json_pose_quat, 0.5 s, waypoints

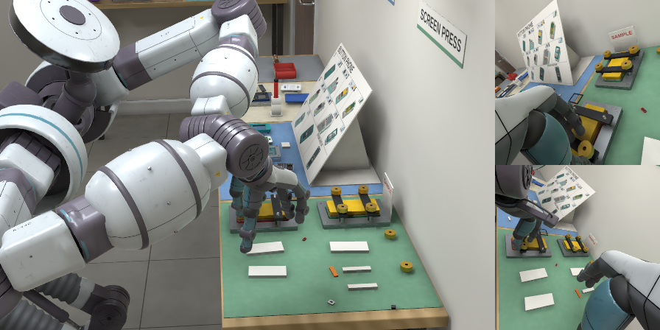R 610 -349 164, -1 0 -100, 66 75 0, 119, tips 21 -14 152, 33 130 154, 9 130 154. L 559 -84 63, 1 2 -100, -55 -83 -2, 33, tips 21 -29 154, 34 -83 154, 9 -83 155. Camera 593 -1417 838, -2 89 -45, 100 1 -2
{"right": {"position": [0.610, -0.349, 0.164], "rotation": [0.004, -0.351, -0.936, 0.000], "gripper": 0.119, "thumb": [0.021, -0.014, 0.152], "index": [0.033, 0.130, 0.154], "middle": [0.009, 0.130, 0.154]}, "left": {"position": [0.559, -0.084, 0.063], "rotation": [0.010, -0.958, 0.287, -0.002], "gripper": 0.033, "thumb": [0.021, -0.029, 0.154], "index": [0.034, -0.083, 0.154], "middle": [0.009, -0.083, 0.155]}}

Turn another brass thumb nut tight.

{"right": {"position": [0.610, -0.349, 0.165], "index": [0.034, 0.130, 0.153]}, "left": {"position": [0.578, -0.062, 0.063], "rotation": [0.025, -0.957, 0.287, -0.007], "gripper": 0.027, "thumb": [0.022, -0.036, 0.153]}}
